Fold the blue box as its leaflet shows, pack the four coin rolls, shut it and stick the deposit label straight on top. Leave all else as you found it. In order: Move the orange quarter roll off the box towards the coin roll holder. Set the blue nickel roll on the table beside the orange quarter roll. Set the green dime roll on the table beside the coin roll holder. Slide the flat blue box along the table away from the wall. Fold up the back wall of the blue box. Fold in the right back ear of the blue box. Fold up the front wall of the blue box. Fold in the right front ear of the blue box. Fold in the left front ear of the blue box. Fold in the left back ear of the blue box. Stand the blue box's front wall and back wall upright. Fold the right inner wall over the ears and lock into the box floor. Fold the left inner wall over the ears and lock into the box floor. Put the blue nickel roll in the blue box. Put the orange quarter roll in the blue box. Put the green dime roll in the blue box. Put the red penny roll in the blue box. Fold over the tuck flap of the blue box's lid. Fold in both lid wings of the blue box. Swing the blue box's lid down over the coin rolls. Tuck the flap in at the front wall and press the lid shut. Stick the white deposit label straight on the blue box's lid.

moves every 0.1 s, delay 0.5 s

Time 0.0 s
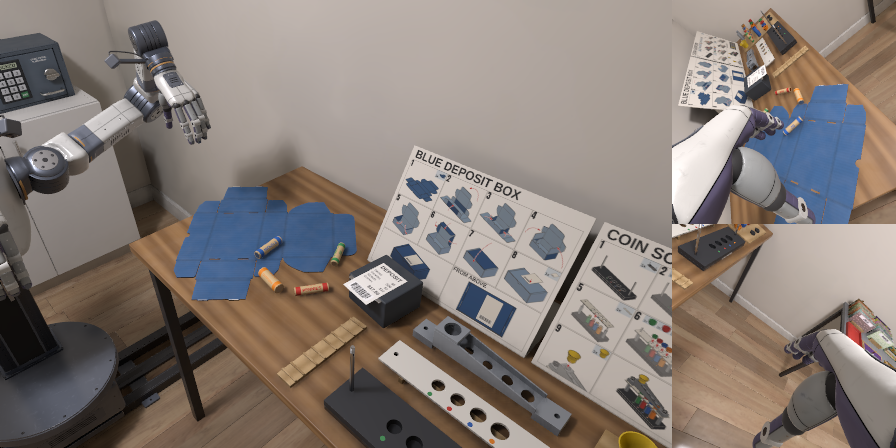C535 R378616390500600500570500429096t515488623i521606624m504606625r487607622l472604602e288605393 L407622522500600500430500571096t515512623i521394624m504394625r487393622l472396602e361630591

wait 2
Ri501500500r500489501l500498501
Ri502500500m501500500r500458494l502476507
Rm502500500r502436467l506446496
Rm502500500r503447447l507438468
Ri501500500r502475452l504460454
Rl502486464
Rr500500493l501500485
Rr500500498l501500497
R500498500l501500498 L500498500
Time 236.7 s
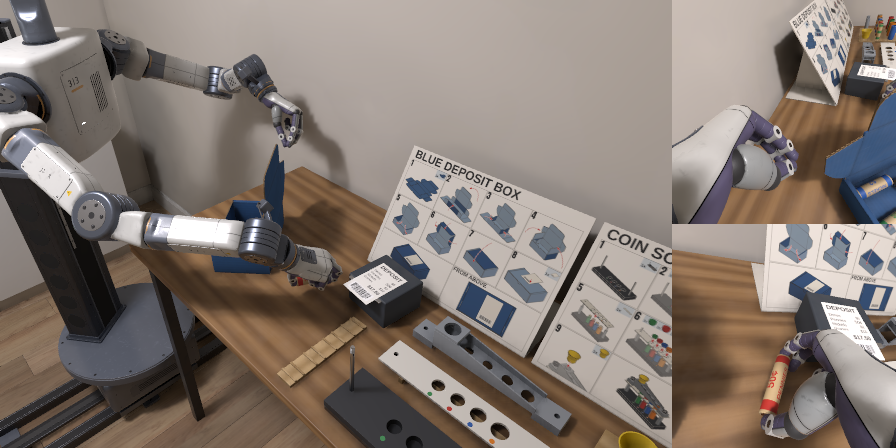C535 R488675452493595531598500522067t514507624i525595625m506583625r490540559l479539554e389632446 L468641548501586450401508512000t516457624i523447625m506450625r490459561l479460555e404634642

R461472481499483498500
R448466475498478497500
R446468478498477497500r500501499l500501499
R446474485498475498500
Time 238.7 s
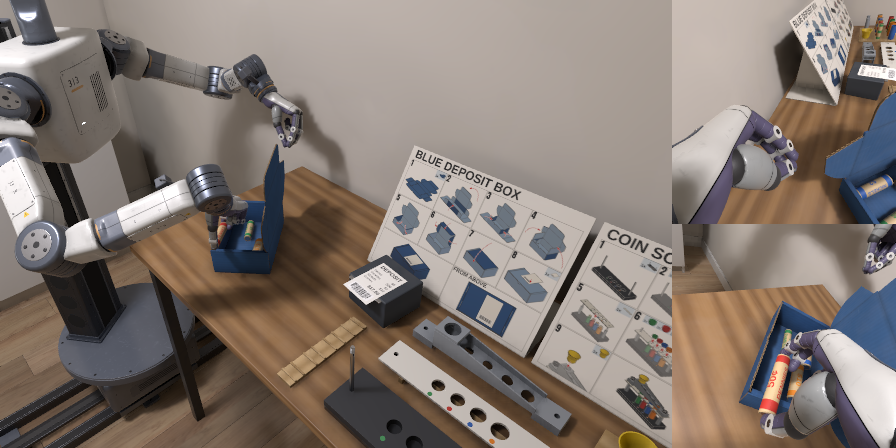C535 R437665481486599501508500600067t514508624i524596625m506583625r490543556l478542551e371642434 L468642548501586450401508512000t516457624i523447625m506450625r490459561l479460555e404634642

R500528501
R499518500
hold
hold
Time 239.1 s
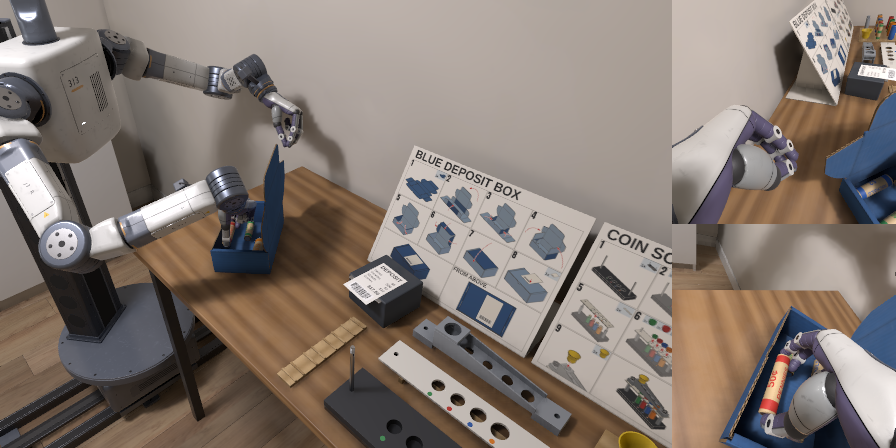C535 R437678489485599501505500600067t514508624i524596625m506583625r490543556l478542551e372647439 L468641548501586450401508512000t516457624i523447625m506450625r490459561l479460555e404634642

hold
R500502500t502515499i498485501
Rt501505500i499495501
Rt500499500i500501500m500501500
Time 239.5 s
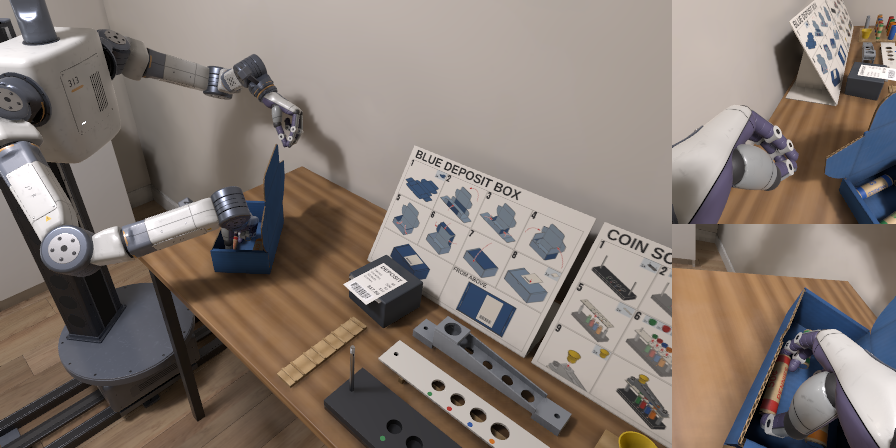C535 R437685489486599501506499600067t514508624i524595625m506583625r490543556l478542551e370649440 L468641548501586450401508512000t516457624i523447625m506450625r490459561l479460555e404634642

Rt500497500i500503500m500504500
Rt500495500i500505500m500506500
Rt500488500i499509500m500517501r500499502l501498502
Rt500490500i499503501m500517500r500498506l500499503
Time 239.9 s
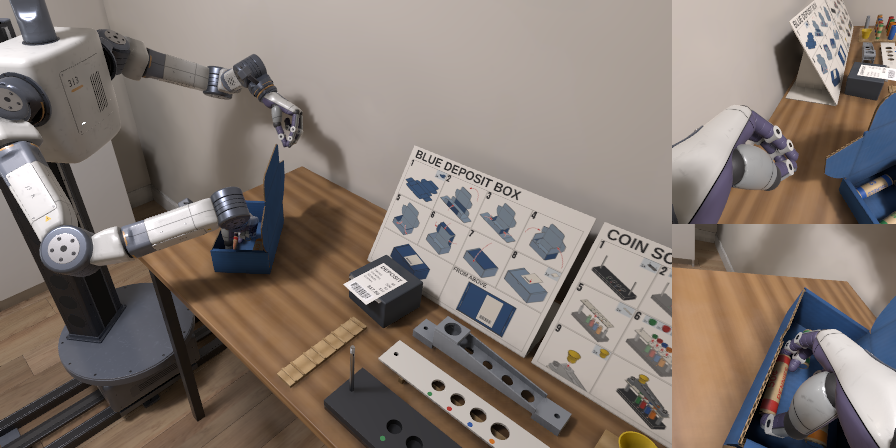C535 R437685489486599501506499600067t515507624i524595625m506583625r490543556l478542551e370649440 L468641548501586450401508512000t516457624i523447625m506450625r490459561l479460555e404634642

Rt500494500i499498501m500516500r500499504l501498506
R500498500i500494501r500499503l500499503 L501500500
R500483500m500499500r500500502l501498503 L505500502
R501466499500502499500t501505500i500496500m500494501r500499505l500499504 L508499503
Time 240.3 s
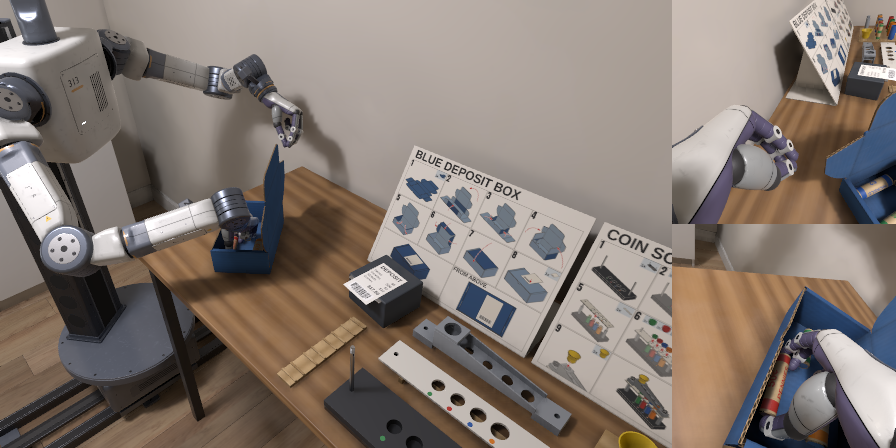C535 R437685489486599501506500600080t515501624i524602625m506589625r490543556l478542551e370650440 L468642548501586450401508512000t516457624i523447625m506450625r490459561l479460555e404634642

R501460499500507498500i500496500
R500463499501513497500i500496500m500494500
R500468498502520495500t500504500i500496500m500496500 L500500500
R500470498503525494500t500505500i500496500m500496500
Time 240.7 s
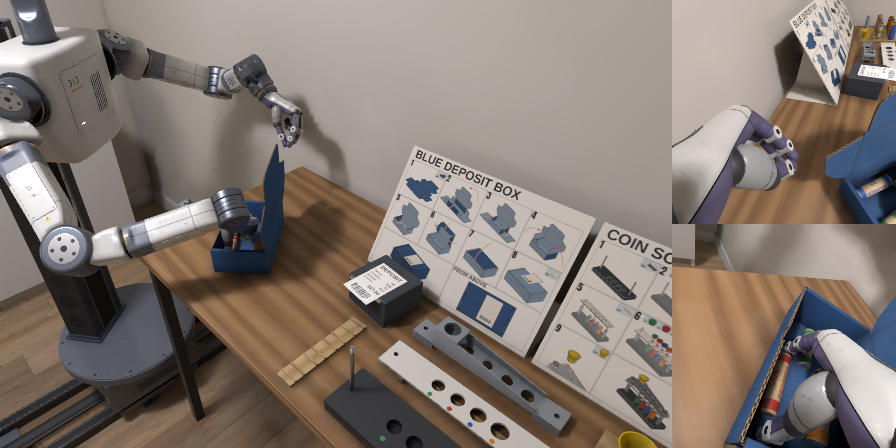C535 R437685489486599501505500600092t514495624i524599626m506604625r490541561l478540556e370649439 L468641548501586450401508512000t516457624i523447625m506450625r490459561l479460555e404634642

R500472498503527493500i500496500m500495500
R500471499503528493500t500504500i500496500m500495500
R501469499503528492500t500504500i500496500m500495500
R502468500503527492500t500504500i500496500m500495500
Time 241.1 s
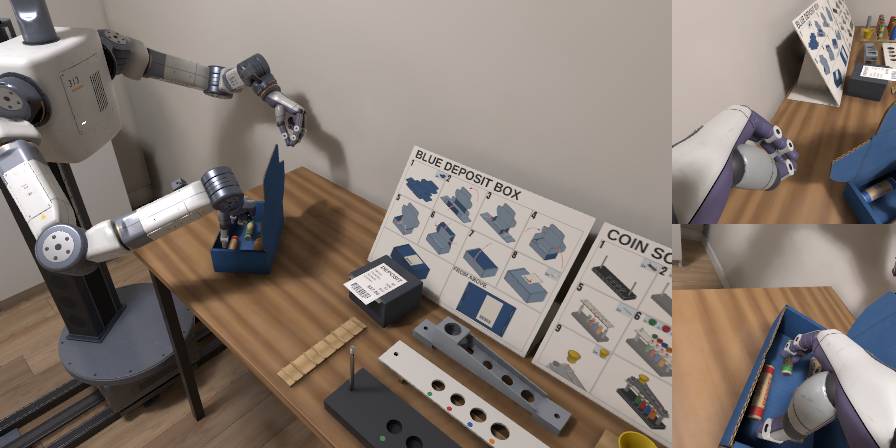C535 R437668489491599504522498597080t515500624i524594626m506596625r490540566l478539560e368646435 L470641549501586450401508512000t516457624i523447625m506450625r490459561l479460555e404634642

R504466500503527492500t500504500i500496500m500495500
R506463500504527492500t500504500i500496500m501495500
R508460501505528492500t500504500i500496500m501495500
R509458502504528492500t500504500i500496500m500495500
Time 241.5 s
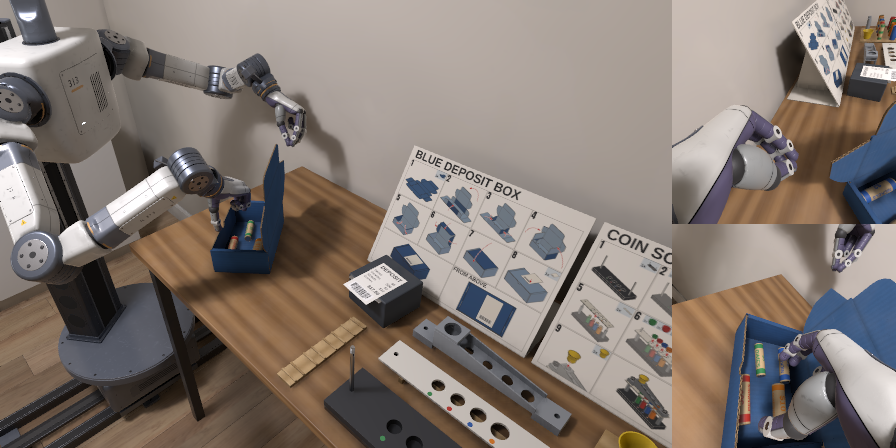C535 R438656489504599509557490581070t515505624i523589626m506591625r490540566l478539560e360646429 L470641549501586450401508512000t516457624i523447625m506450625r490459561l479460555e404634642

R510457503504527492500t500504500i500496500m500495500
R512457503504526491500t500504500i500495500m500495500
R518462502504523492500t500504500i500495500m500495500
R526469501503518493500t500504500i500495500m500495500
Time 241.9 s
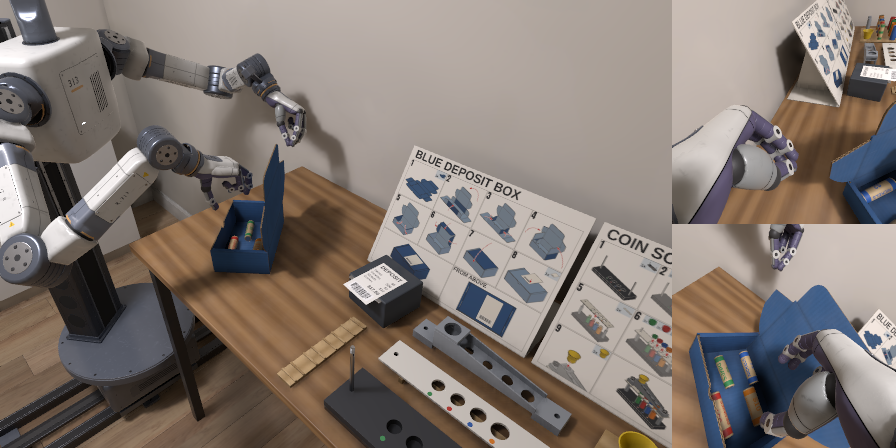C535 R441641488519598510582478553060t515510624i523584626m507585625r490540566l478539560e359645428 L470641549501586450401508512000t516457624i523447625m506450625r490459561l479460555e404634642

R541481500502510494500t500504500i500495500m500495500
R550489499501503495500t500504500i500495500m500495500
R535497499t500504500i500494500m500495500
Rt500504500i500494500m500495500
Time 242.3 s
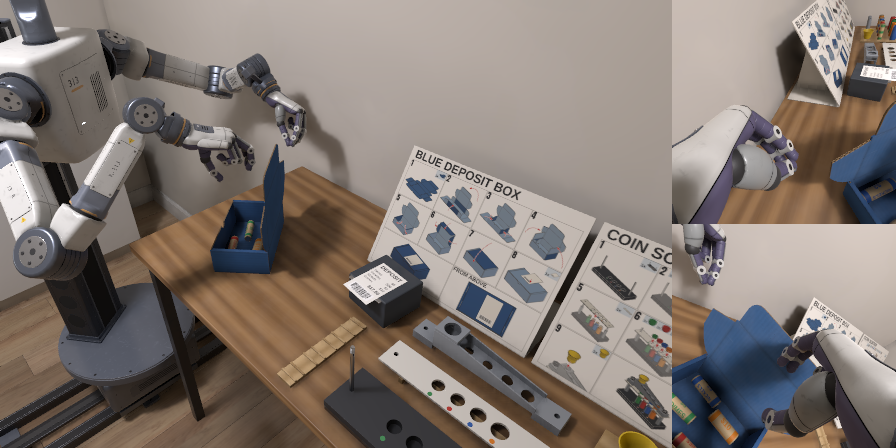C535 R447623489534594506592466519049t515514624i523579626m506579626r490540566l478539560e370642433 L470641549501586450401508512000t516457624i523447625m506450625r490459561l479460555e404634642

R501501500t500504500i500494500m500495500
Rt500504500i500494500m500495500 L499499500
Rt500505500i500494500m500495500
Rt500505500i500494500m500494500
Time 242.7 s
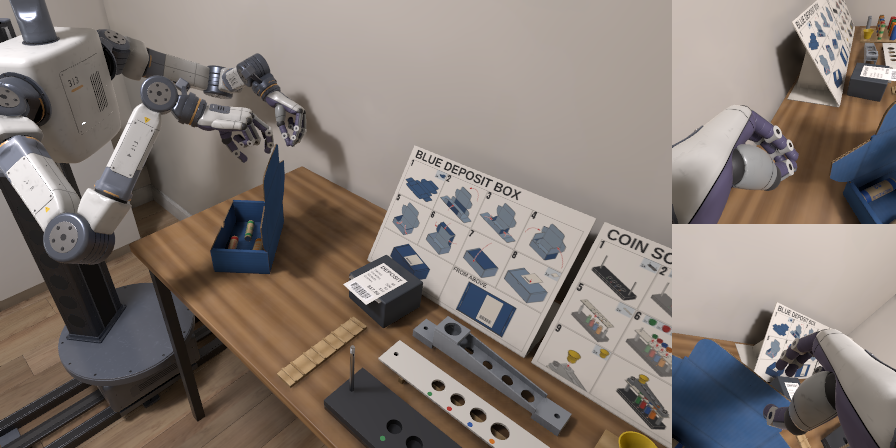C535 R462618489540592505591460511040t515518624i523574626m506573626r490540566l478539560e380639439 L470641549501586450401508512000t516457624i523447625m506450625r490459561l479460555e404634642

Rt500505500i500494500m500494500
Rt500505500i500494500m500494500 L501500499
R500501500t500505500i500494500m500494500
Rt500505500i500494500m500494500
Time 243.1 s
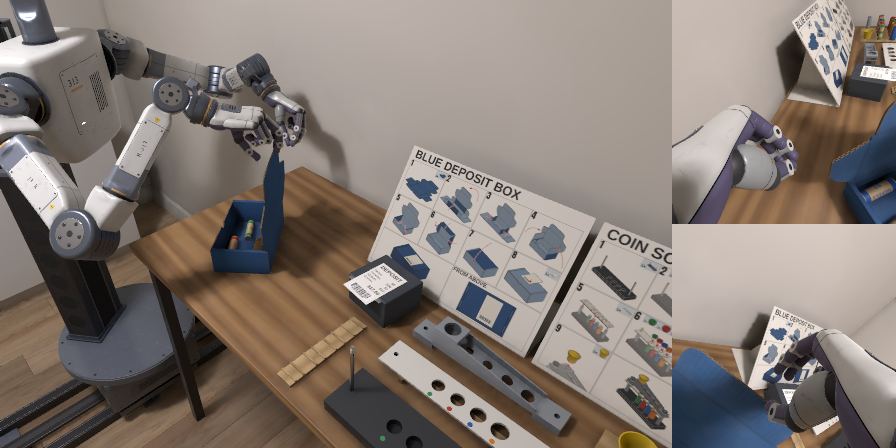C535 R463618489540591505591460511029t515523625i523566626m506567626r490540566l478539560e379639439 L470641549501586450401508512000t516457624i523447625m506450625r490459561l479460555e404634642

Rt500505500i500494500m500494500
Rt499505500i500494500m500494500
Rt499505500m500495500 L500500500
R500503500t500506499i500497499
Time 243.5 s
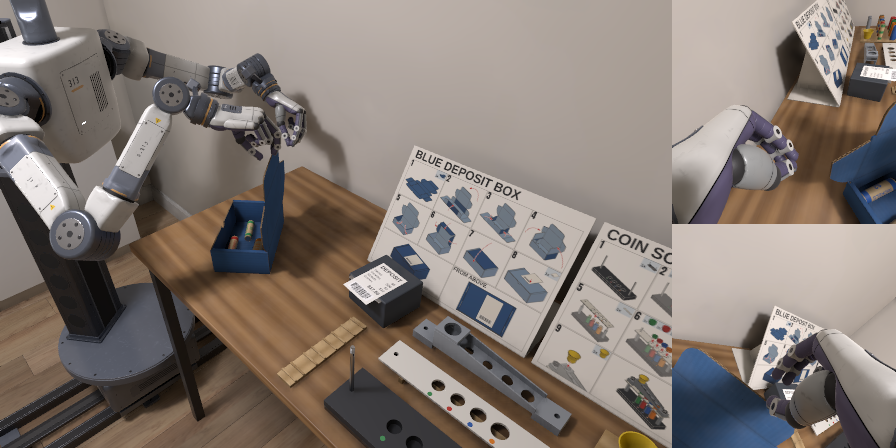C535 R463618489540591505591460511014t515529625i524558626m506559626r490540566l478539560e379639439 L471641549501586450401508512000t516457624i523447625m506450625r490459561l479460555e404634642

R500509500500501500500t500506499
R499513500t500505500
R499515501t500504500
R493513501t500501500m500499499
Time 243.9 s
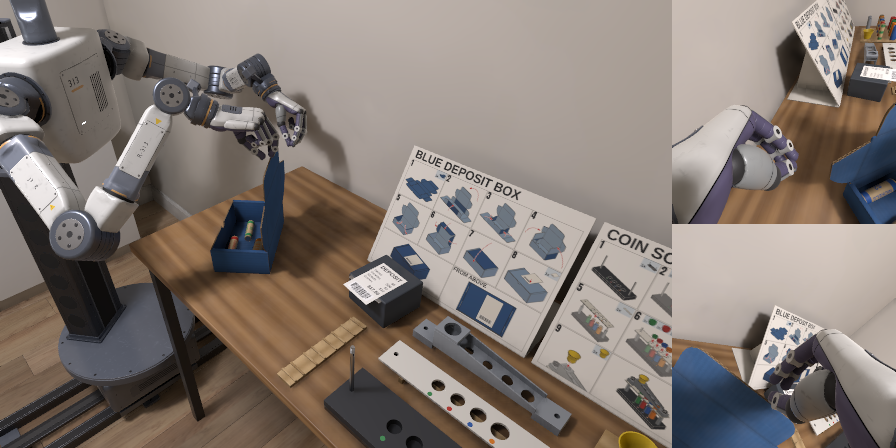C535 R464618489540591505591460511003t515535625i524552626m506553626r490540566l478539560e379639439 L471641549501586450401508512000t516457624i523447625m506450625r490459561l479460555e404634642

R483509501t501509497i499495498m499495497r500500499l501500499
R477506501t501509496i498493498m499492497r500500497l501501498
R479508501t501506498i499495499m500494498
R484511501l500501498
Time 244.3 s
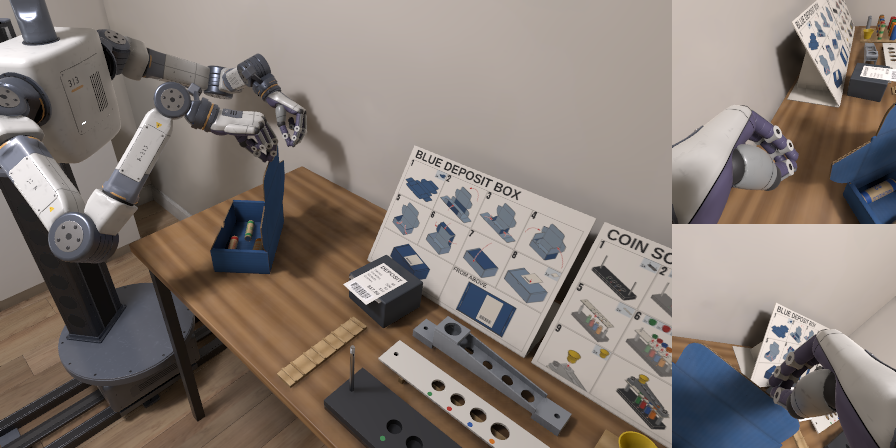C535 R463622489540591505591460510000t515540624i524551625m506551626r490540566l478539560e377642439 L471641549501586450401508512000t516457624i523447625m506450625r490459561l479460555e404634642

R487513500m500495498
R488519500
R488527501i499498499 L502501500500500501500
R491536500i499497499
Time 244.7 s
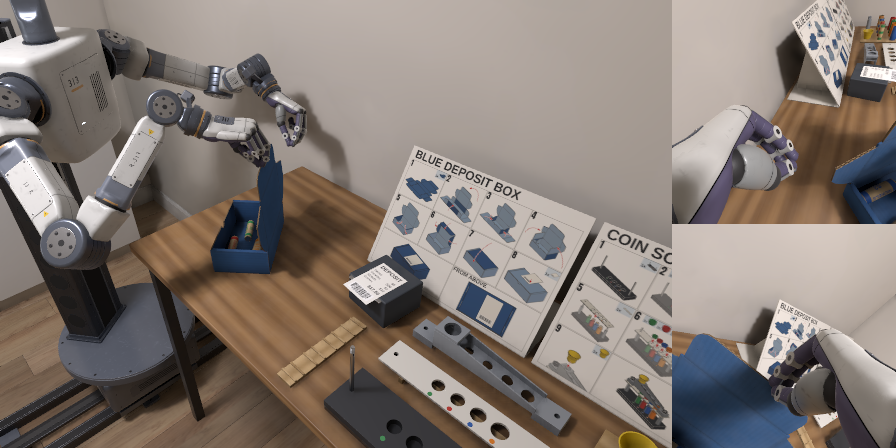C535 R457624490541591505590459510000t515542624i524550625m506550625r490540564l479539558e372645437 L470641549501586449401508512000t516457624i523447625m506450625r490459561l479460555e404634642

R500542499i499498499
R508538498 L503502499
R511533499
R510525499t501507498i500501500m500500499
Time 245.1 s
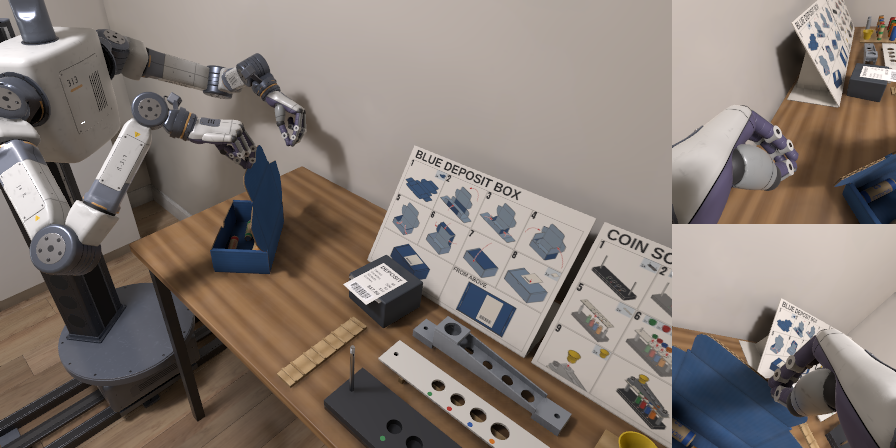C535 R450626490542590505590457510000t515540624i524548625m507549625r490540563l479540557e367647435 L470641549501586449401508512000t516457624i523447625m506450625r490459561l479460555e404634642

R506514499
Rt501509497i500500499m500500499
Rt501512496i499498499m499498499r500501500
Rt502513496m499497499r500501499l500500499
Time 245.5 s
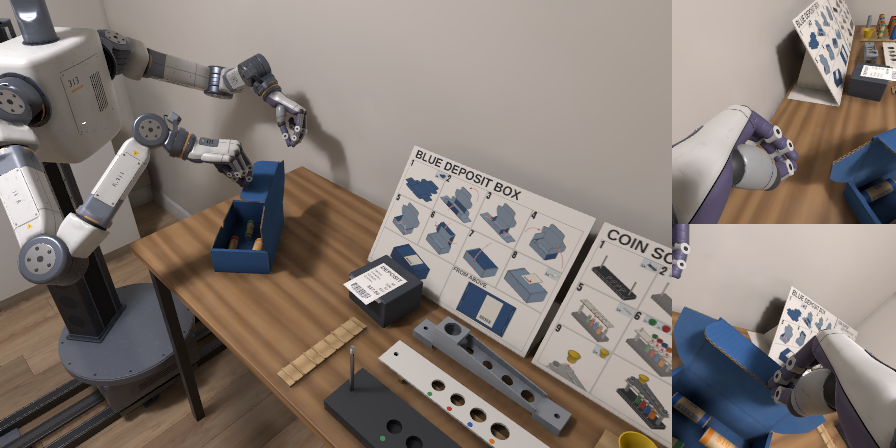C535 R450640490540591505591459510000t515540624i523547624m506547624r490540563l479540557e360653435 L471641549500586449401507512000t516457624i523447625m506450625r490459561l479460555e404634642

Rt502515494i499497498m499496498
R501499498t502515494i499496498m500495498r500500498l500500498
R498485490502499502500t502516494
R496470480505497504500t502513495i499497498m500496498r500500497l500501498
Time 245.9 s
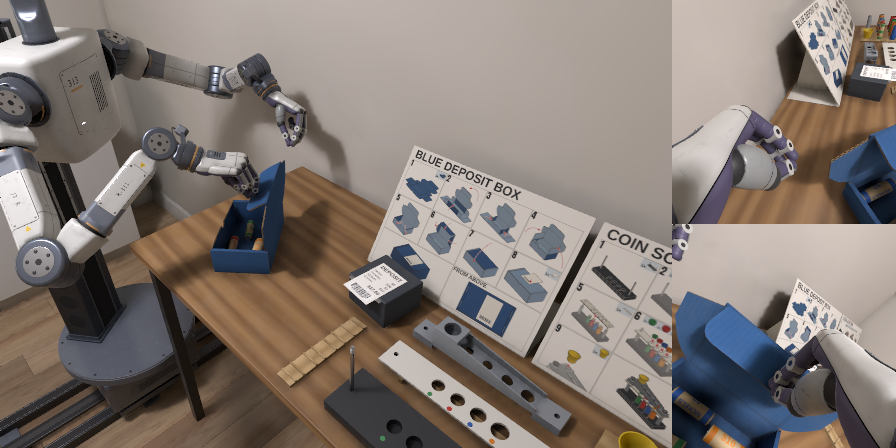C535 R452645490540591505591460510000t514540624i523547624m506548624r490541563l479540557e359654436 L471641549500586449401507512000t516457624i523447625m506450625r490459561l479460555e404634642

R498465469509495507500t501503499i501502501m499501501l501501498
R500472461513494510500t500502499r499501498l500501498
R496487452515495512500t500503499i501502500r499501500l501500500
R492503447516498512500l500499501
R499516445517504511500r500500501
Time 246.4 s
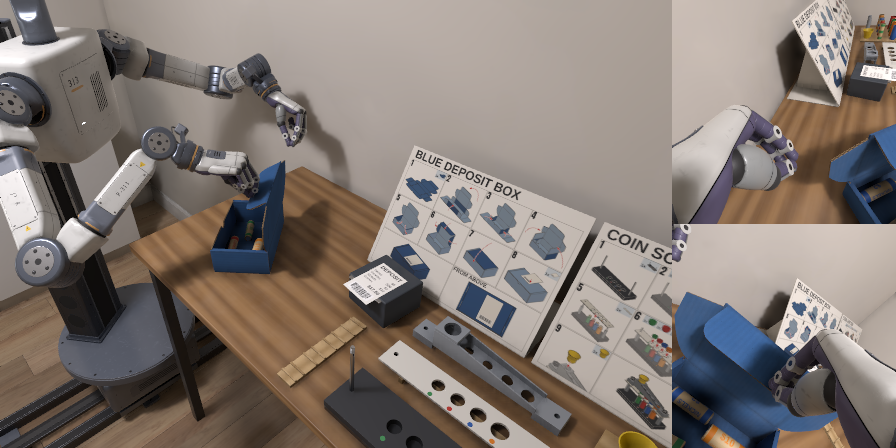C535 R451641488539592507591461510000t514541624i523547624m507548624r490541561l479540555e360650433 L471641549500586449401507512000t516457624i523447625m506450625r490459561l479460555e404634642

R513524448516511510500i500501500r500500501 L500501498
R527529453515516511500 L500507493500498500500
R535531460514518510500 L500515487500497500500
R535527480509513507500 L499519483500497500500
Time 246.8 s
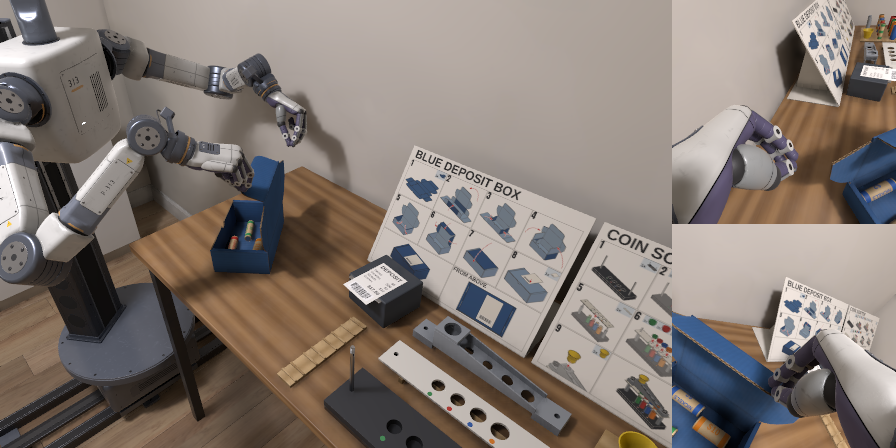C535 R449632472524594526596473511000t515541624i524549625m505549625r490542559l479541554e354643423 L471641549500586449401507512000t516457624i523447625m506450625r490459561l479460555e404634642

R531522498504507503500 L499518484500497500500
R519512506501503501500 L499510489
R508504504m501499499
R501500501
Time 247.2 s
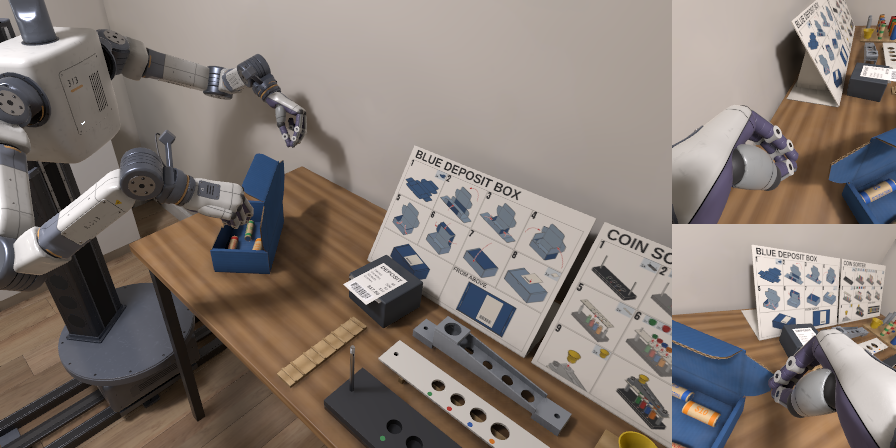C535 R455642452516589544599487490000t514540624i523548625m505549625r490541560l478540554e354644424 L471643547501586449401508510000t516457624i523447625m506450625r490459561l479460555e405635639

hold
hold
R497500505500502500500 L497500496500499500500
R493500509500504500500i501502500 L494500492
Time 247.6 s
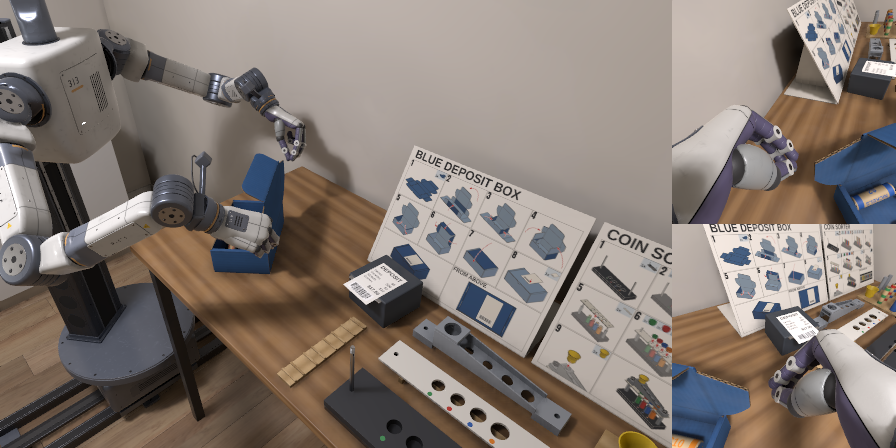C535 R466649449516586548598493480000t514540624i523548625m506549625r490541560l478540555e360645428 L471649542503586449401507507000t516457624i523447625m506450625r490459561l479460555e405638636

R492499509500504500500 L493500491
R493499507 L494500494
R496500504500501500500 L496501496500499500500
R497501503500503500500t500503499 L496501497500497500500
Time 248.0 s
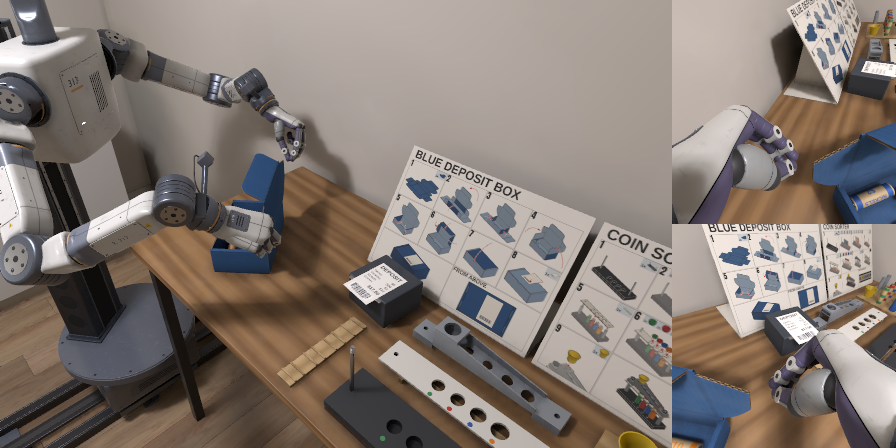C535 R466649450516586548598493480000t514540624i523548625m506549624r490541560l478540555e359646428 L470649541503586450401508507000t516457624i523447625m506450625r490459561l479460555e405638635

R493500504500508500500 L491500496500492500500
R487500507499514500500 L486500495500487500500
R482499508499517500500 L482500495500483500500
R480499507500518500500m500497500 L480499495500483500500t500495498i500502499m500503498
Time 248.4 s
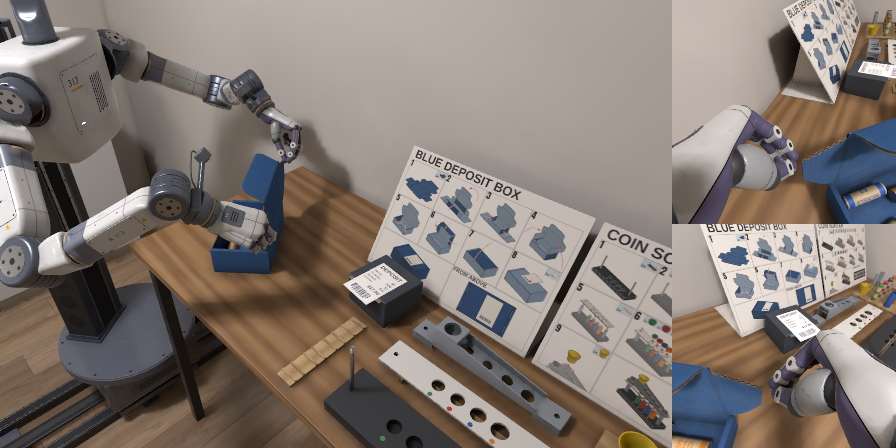C535 R463649453518586547597493476000t514540624i524547625m506549624r490541560l478540555e357647428 L468649538504586450400508506000t516457624i523447625m506450625r490459561l479460555e405639634

R483499507501512500500i500501500 L482499495500488500500t501491497i499504499m500505498r500499499l500500499e502505488
R487500507501506500500 L485499494500493500500t502489496i499505498m499506497r500499498l500499498
R490500510500502500500t502515494i498495498m499492496 L488498491500496500500t501490497r500499497
R492500514500499500500t504527487i496489495m498486492 L489498486500498500500l500499498
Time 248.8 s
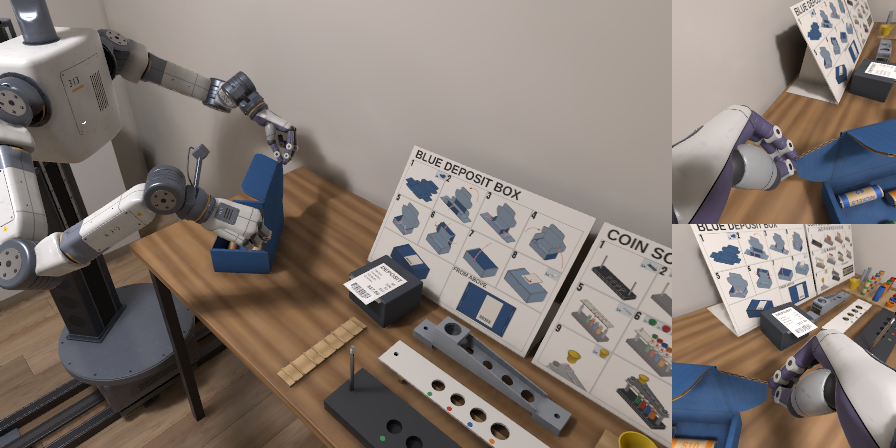C535 R460649455525587544592493462000t514540624i524547625m506549624r490541560l478540555e352650428 L464649537510586450401508492000t516456624i523448625m506450625r490459561l479460555e405643630

R494500517500494500500t505533482i495486492m497483489r500501498l500501498 L491498484500501500500r500499498l500499498
R496501516500490501500i496485493m497484490r500501497 L493500484500504500500r500499498
R498502515500488501500t505532483i497484492 L495501485500506500500
R500502515501487500500r500501498l500501498 L496501486500506500500
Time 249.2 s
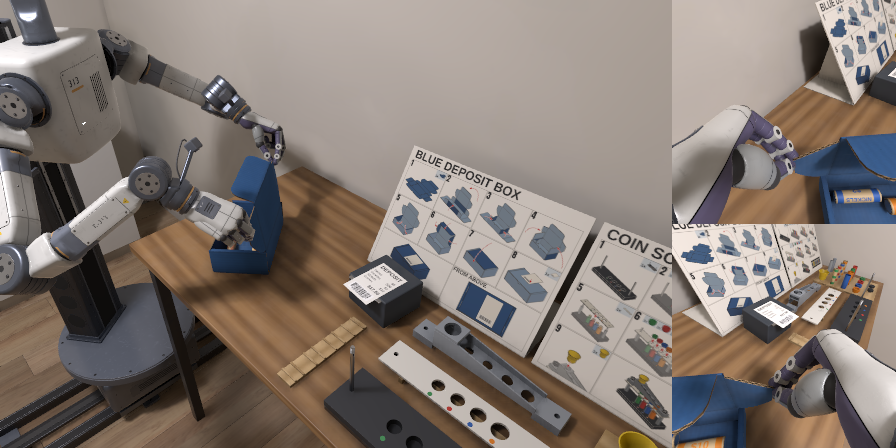C535 R453649457532586539585492448000t513541624i523547625m507549625r490541560l478540555e348652428 L458649536519586453403508476000t515454623i523448625m506449625r490458559l478459553e405645626

R499501514501488500500t505530484r500501498 L497501486500506500500t501490496
R498500513500490500500t505530484i495486493 L496501485500505500500
R499500513500491500500t504525488i496490495m499490493 L496500486500504500500
R500500512500492500500t503523489i496490495m499491493l501500500 L497500488500504500500
